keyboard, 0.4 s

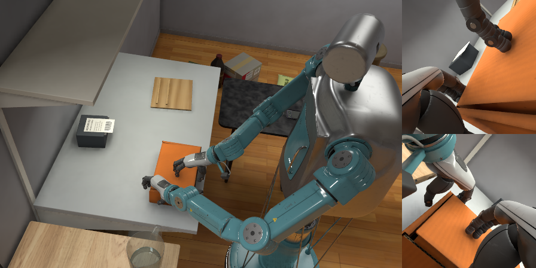R 65 1163 880, -16 99 3, -98 -16 13, 70, tips 15 4 124, 21 87 125, 4 90 125. L -58 1203 822, -30 94 16, 62 32 -71, 59, tips 15 -9 125, 22 -84 125, 4 -84 125. Base. Camera 2054, 7 73 69, 100 -10 0

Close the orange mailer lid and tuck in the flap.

R> d1 f9 z12 thumb 0 -3 0 index 0 10 0 middle 0 7 0 L> a1 x1 index -2 0 1
